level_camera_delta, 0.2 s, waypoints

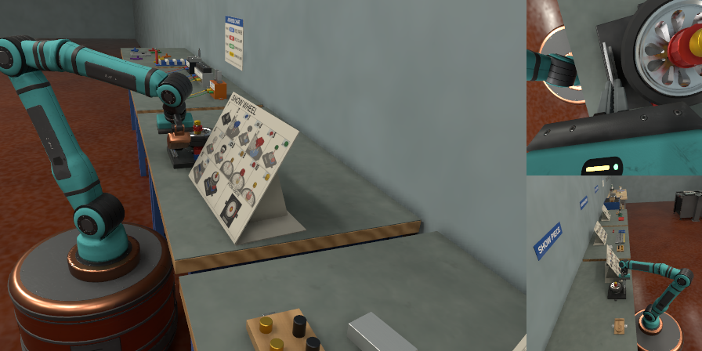R -283 475 1314, -12 93 35, 94 -1 33, 3. Base. Camera 535, 2 40 92, 100 -4 0

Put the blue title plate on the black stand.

R502505500500500500497 B500500500
